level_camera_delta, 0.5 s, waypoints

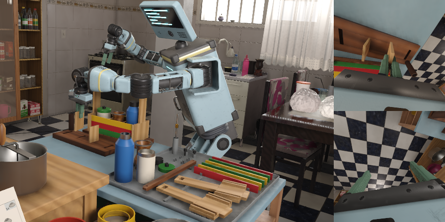R -367 261 2290, -24 97 3, -13 0 -99, 110. L -400 467 1726, -6 99 14, -87 -13 48, 7. Base. Camera 1397, 2 23 97, 100 -7 0

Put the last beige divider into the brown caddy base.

R500500500 L503534528502512501493 B500500500
